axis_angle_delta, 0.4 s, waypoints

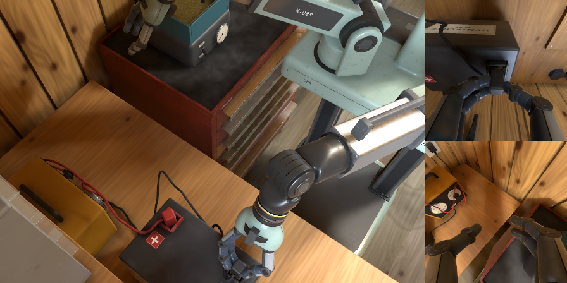R 435 -569 324, 40 -41 -82, -72 -69 0, 50, tips 0 -34 145, 12 33 147, -12 33 147. L 704 -60 240, 49 -1 -87, 2 100 1, 18, tips 0 19 145, 12 -17 146, -12 -17 146. Camera 882 12 1030, -40 -31 -86, -60 80 0

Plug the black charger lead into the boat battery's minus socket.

right gripper: 5.0; thumb: 0.0 -0.1 0.1; index: 0.0 0.0 0.0; middle: 0.0 0.0 0.0
left position: 0.0 0.1 -0.9; rotation: -0.01 -0.01 -1.00 15.2; gripper: 0.4; thumb: 0.0 -1.7 -0.7; index: 0.0 1.3 -0.5; middle: 0.0 1.3 -0.5
